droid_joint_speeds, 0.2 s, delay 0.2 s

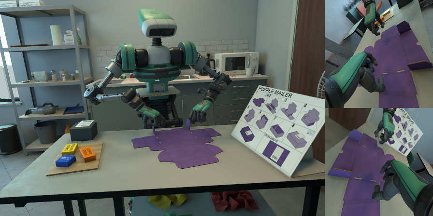R joints 19 46 -29 113 72 -64 -36, 416 -126 70, 2 8 -100, 36 93 8, 26, tips 16 19 106, 16 76 108, 6 43 74, -10 40 66, -22 39 59. L joints 26 49 -38 111 75 -58 -35, 422 110 68, 3 -10 -99, -34 94 -10, 26, tips 16 -19 107, 16 -75 108, 6 -44 75, -10 -41 66, -21 -39 59. Torso joints 284. Base. Camera 1439 -339 456, -94 24 -25, 26 97 -5

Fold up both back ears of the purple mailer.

[0.39, -0.29, -0.04, -0.90, 0.11, -0.01, -0.40, 0.69, 0.000, 0.000, 0.000, -0.001, 0.005, 0.000, 0.000, 0.000, 0.000, 0.000, 0.000, 0.000, 0.000, 0.000, 0.000, 0.35, -0.37, 0.00, -0.95, 0.19, -0.08, -0.51, 0.70, 0.000, 0.000, 0.000, 0.000, 0.000, 0.000, 0.000, 0.000, 0.000, 0.000, 0.000, 0.000, 0.000, 0.000, 0.000, 0.000, 0.000, 0.000, 0.00]
